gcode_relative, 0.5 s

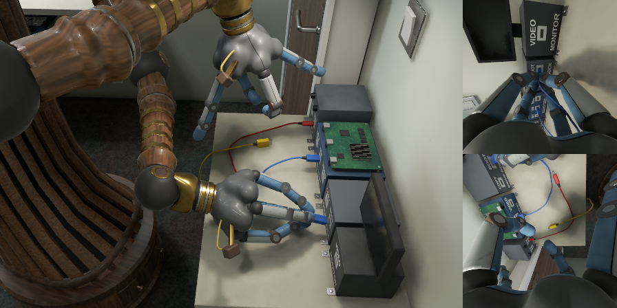R 688 -19 176, 28 5 -96, -67 73 -15, 31, tips 0 -26 163, 144 0 160, 0 25 163, -144 0 160. L 817 -173 57, 92 29 -27, 4 -76 -65, 1, tips 0 9 179, 10 -1 180, 0 -12 182, -10 -1 181. Camera 834 -668 679, -23 69 -69, 95 31 0

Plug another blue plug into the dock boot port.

T1 G91 G1 X-0.3 Y-0.3 Z0.1 A0.0 B0.0 C0.0 S31.4
T2 G91 G1 X3.1 Y0.9 Z-11.2 A-0.9 B-0.2 C0.5 S0.0
